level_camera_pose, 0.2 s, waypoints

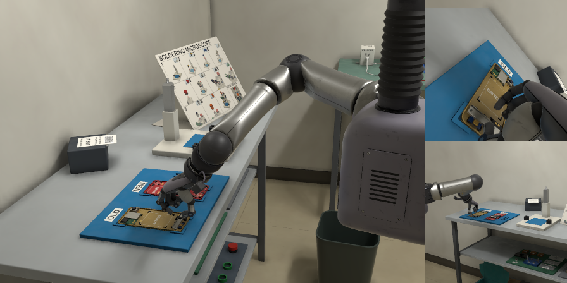R -103 554 936, 0 100 0, -92 0 40, 14, tips 13 20 90, 15 55 91, 5 36 61, -9 34 55. Camera 586, -1 37 93, 100 4 0
R474639484500600500408500540014t500500500i500500500m500500500r500500500

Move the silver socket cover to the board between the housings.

R474640482500600500406500535010t501502500r500499500
